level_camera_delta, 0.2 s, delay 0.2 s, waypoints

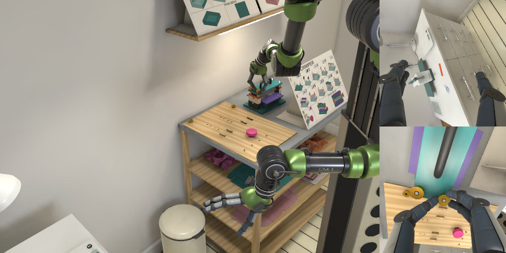R 315 861 1742, 4 100 -3, 89 -5 -46, 15, tips 0 -17 144, 12 14 145, -12 17 146. L 60 798 766, -76 65 -1, 65 76 1, 126, tips 0 75 145, 12 -74 147, -12 -74 147. Base. Camera 996, -3 52 85, 100 6 0

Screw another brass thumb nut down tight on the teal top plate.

R500499495500421501506t500497500i500502500m500503500 L500500500500500500500i500500500m500500500 B500500500
